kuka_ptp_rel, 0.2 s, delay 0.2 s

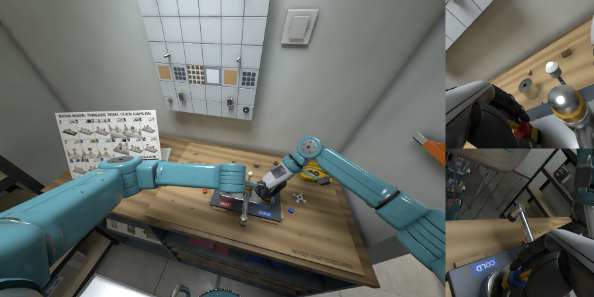R joints 67 24 -67 75 97 -81 -75, 468 -72 83, 0 0 -100, -47 88 0, 21, tips 15 28 124, 24 64 125, 6 64 125. L joints 66 22 -82 109 25 -105 102, 468 80 83, 0 0 -100, -91 -40 0, 21, tips 15 -28 125, 24 -65 125, 7 -63 126. Torso joints 316. Base. Camera 146 20 578, 72 18 -67, 24 -97 0

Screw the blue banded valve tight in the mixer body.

R: PTP_REL {A1 -0.91, A2 1.67, A3 0.36, A4 3.02, A5 -1.77, A6 3.08, A7 5.86}
R: GRIP(20.5)
R: SET_index({index_x 0.1, index_y -0.1, index_z 0.1})
L: PTP_REL {A1 0.47, A2 2.08, A3 -0.81, A4 1.73, A5 -0.05, A6 3.85, A7 -3.84}
L: GRIP(6.0)
L: SET_thumb({thumb_x 0.3, thumb_y -6.1, thumb_z -0.9})
L: SET_index({index_x 0.1, index_y -1.5, index_z 0.2})
L: SET_middle({middle_x -1.0, middle_y 4.8, middle_z -0.8})
